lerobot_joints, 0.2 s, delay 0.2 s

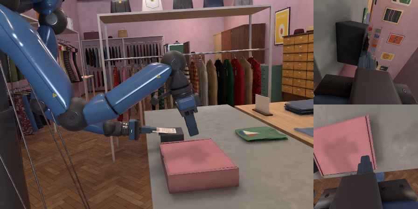R joints -3 20 100 3 -105 6, 585 -173 195, 24 7 -97, -1 -100 -7, 0. L joints 11 -21 88 -44 23 130, 480 234 87, 99 -8 -10, 10 -1 100, 0. Torso joints 753. Base. Camera 429 -891 430, 6 98 -19, 99 -8 -7
{"right_j1.pos": -3.5, "right_j2.pos": 19.7, "right_j3.pos": 99.7, "right_j4.pos": 3.1, "right_j5.pos": -105.0, "right_j6.pos": 5.7, "right_grip.pos": 0, "left_j1.pos": 11.3, "left_j2.pos": -21.1, "left_j3.pos": 88.4, "left_j4.pos": -44.1, "left_j5.pos": 22.9, "left_j6.pos": 130.3, "left_grip.pos": 0, "t1.pos": 753.1, "forward.pos": 0.0, "left.pos": 0.0, "turn_left.pos": 0.0}

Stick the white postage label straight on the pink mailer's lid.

{"right_j1.pos": -3.5, "right_j2.pos": 19.7, "right_j3.pos": 99.7, "right_j4.pos": 3.0, "right_j5.pos": -105.0, "right_j6.pos": 5.7, "right_grip.pos": 0, "left_j1.pos": 11.5, "left_j2.pos": -22.8, "left_j3.pos": 93.3, "left_j4.pos": -55.8, "left_j5.pos": 19.3, "left_j6.pos": 142.1, "left_grip.pos": 0, "t1.pos": 753.1, "forward.pos": -0.1, "left.pos": 0.0, "turn_left.pos": 0.0}
